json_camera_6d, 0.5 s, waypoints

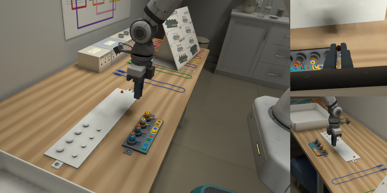R -25 -8 747, -10 84 53, 37 -47 81, 8. Base. Camera 464, 10 -85 -52
{"arm": {"position": [-0.025, -0.008, 0.747], "rotation": [-0.926, -0.271, 0.264, 0.366, -0.466, 0.806], "gripper": 0.008}, "base": [0.000, 0.000, 0.000]}

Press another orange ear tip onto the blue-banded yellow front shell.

{"arm": {"position": [-0.004, 0.043, 0.679], "rotation": [-0.926, -0.269, 0.265, 0.366, -0.462, 0.808], "gripper": 0.007}, "base": [0.000, 0.000, 0.000]}
